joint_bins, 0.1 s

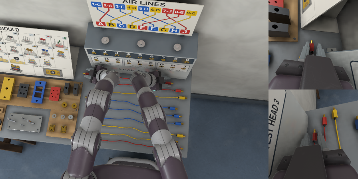R joints -23 97 -3 40 126 -65 -40, 608 -137 28, 23 -70 -68, -97 -16 -17, 30. L joints -6 83 6 60 104 -47 -28, 612 287 29, 28 68 -68, 96 -21 19, 27. Torso joints 783. Base. Camera 127 -17 1487, 28 3 -96, 11 -99 0

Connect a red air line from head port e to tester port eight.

128 131 127 124 129 127 126 81 128 130 127 126 129 128 127 73 128 128 128 128
